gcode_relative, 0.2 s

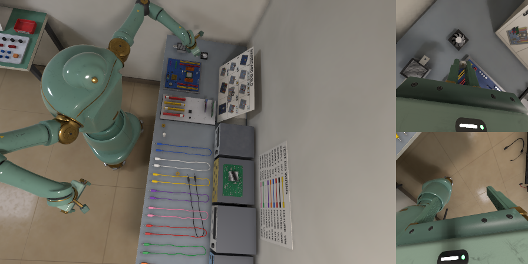R 300 -457 276, 0 0 -100, 0 -100 0, 110. L 421 606 102, 29 36 -89, 78 -63 0, 15. Base. Camera 647 -355 1371, 0 34 -94, 91 40 14

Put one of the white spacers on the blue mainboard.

T2 G91 G1 X19.5 Y-44.7 Z11.2 A0.3 B0.0 C-9.1 S10.2
